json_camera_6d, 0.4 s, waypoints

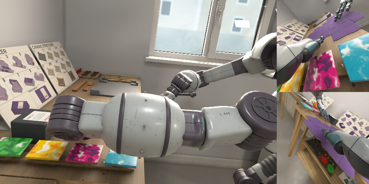R 83 152 998, -26 95 14, -81 -14 -57, 34, tips 73 128 92, 37 177 120, 5 187 129. L -181 210 655, -12 90 41, 15 43 -89, 33, tips 73 -128 92, 37 -174 124, 6 -190 126. Base. Camera 1227, 10 -95 -28
{"right": {"position": [0.083, 0.152, 0.998], "rotation": [0.526, 0.266, -0.808, -0.809, -0.139, -0.572], "gripper": 0.034, "thumb": [0.073, 0.128, 0.092], "index": [0.037, 0.177, 0.120], "middle": [0.005, 0.187, 0.129]}, "left": {"position": [-0.181, 0.210, 0.655], "rotation": [0.981, 0.048, 0.190, 0.152, 0.428, -0.891], "gripper": 0.033, "thumb": [0.073, -0.128, 0.092], "index": [0.037, -0.174, 0.124], "middle": [0.006, -0.190, 0.126]}, "base": [0.000, 0.000, 0.000]}

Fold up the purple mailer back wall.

{"right": {"position": [0.071, 0.133, 0.995], "rotation": [0.520, 0.262, -0.813, -0.820, -0.113, -0.561], "gripper": 0.035, "thumb": [0.073, 0.128, 0.092], "index": [0.037, 0.177, 0.120], "middle": [0.005, 0.189, 0.127]}, "left": {"position": [-0.182, 0.211, 0.655], "rotation": [0.981, 0.047, 0.190, 0.152, 0.428, -0.891], "gripper": 0.032, "thumb": [0.072, -0.128, 0.092], "index": [0.037, -0.173, 0.124], "middle": [0.006, -0.190, 0.125]}, "base": [0.001, 0.000, 0.000]}
